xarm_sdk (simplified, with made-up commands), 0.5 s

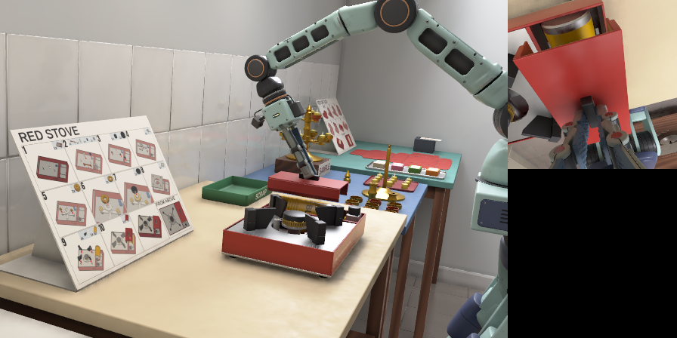R 492 34 981, -53 -1 -85, 2 -100 0, 13. Base. Camera 110 1331 1236, 37 -91 -19, -92 -39 8
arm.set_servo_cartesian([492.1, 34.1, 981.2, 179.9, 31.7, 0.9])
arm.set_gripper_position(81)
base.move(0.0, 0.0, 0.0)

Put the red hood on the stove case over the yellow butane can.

arm.set_servo_cartesian([493.5, 33.3, 954.3, 179.9, 31.7, 1.0])
arm.set_gripper_position(2)
base.move(0.0, 0.1, 0.0)
